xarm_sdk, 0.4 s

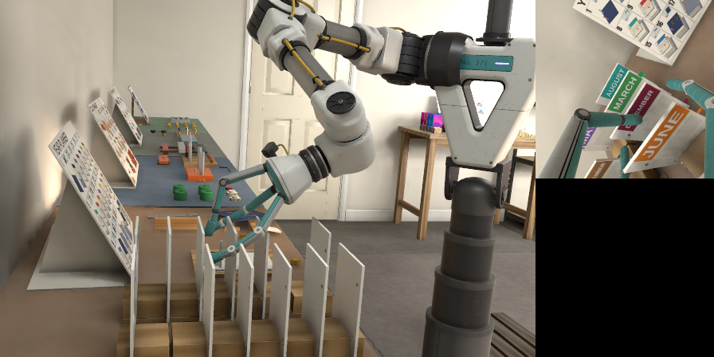R 700 -272 957, 62 -62 -48, -35 34 -87, 107, tips 0 23 184, 68 39 200, -68 39 200. Base. Camera 1401 330 1222, -82 -54 -19, -56 82 6
arm.set_servo_cartesian([700.4, -271.8, 956.6, -119.0, -0.4, -134.9])
arm.set_gripper_position(522)
arm.move_thumb(0.0, 23.2, 184.2)
arm.move_index(68.1, 39.3, 199.8)
arm.move_middle(-68.0, 39.3, 199.9)
base.move(0.0, 0.0, 0.0)

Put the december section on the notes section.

arm.set_servo_cartesian([705.7, -277.4, 946.5, -119.3, 0.2, -134.8])
arm.set_gripper_position(523)
arm.move_thumb(0.0, 23.0, 184.3)
arm.move_index(68.3, 38.9, 200.0)
arm.move_middle(-68.3, 39.2, 199.8)
base.move(0.1, 0.1, 0.0)
